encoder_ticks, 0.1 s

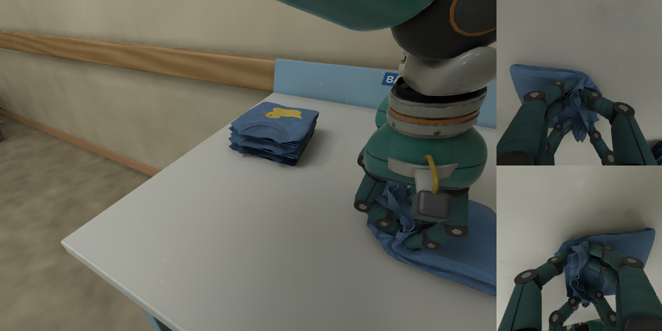R joints 81 36 -77 73 -95 87 -21, 496 -131 830, -13 -11 -99, -25 -96 14, 25, tips 0 -22 146, 12 22 147, -12 20 147. L joints 91 19 -90 86 -99 60 164, 414 -114 831, 6 -22 -97, 24 95 -20, 0, tips 0 6 141, 12 -10 145, -12 -9 145. Torso joints 482. Base. Head 14 35. Camera 193 22 1054, 79 20 -58, 25 -97 0
2966,2457,1167,2882,967,3043,1804,25,0,-22,146,12,22,147,-12,20,147,3085,2269,1028,3026,925,2725,3910,0,0,6,141,12,-10,145,-12,-9,145,482,0,0,2048,2212,2451

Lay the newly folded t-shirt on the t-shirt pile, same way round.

2968,2449,1166,2873,967,3043,1803,30,0,-24,146,12,23,147,-12,23,147,3085,2269,1028,3025,925,2725,3910,0,0,-14,129,12,9,136,-12,10,135,482,0,0,2048,2211,2451
